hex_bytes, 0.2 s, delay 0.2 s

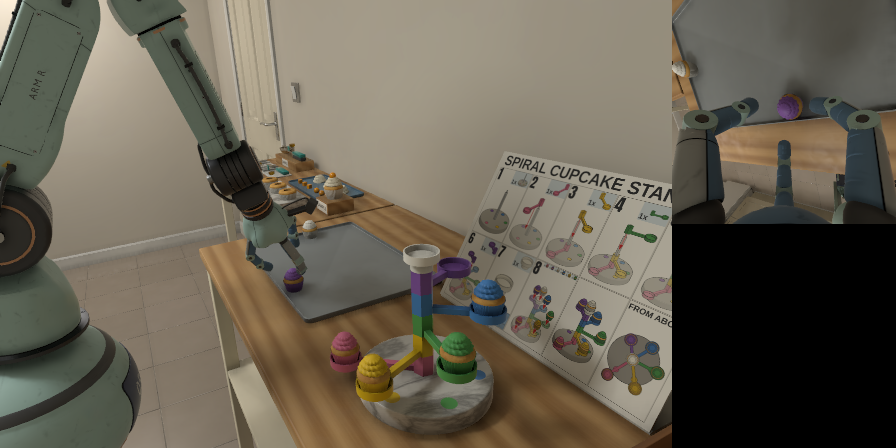R -128 381 893, 20 86 46, -34 50 -79, 66, tips 0 -41 147, 36 20 147, -35 21 147. Base. Camera 1344, -3 33 94, 100 8 0

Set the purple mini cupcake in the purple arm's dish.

7FD8368B4800800800A788008338017D37E18018317E5801800800800
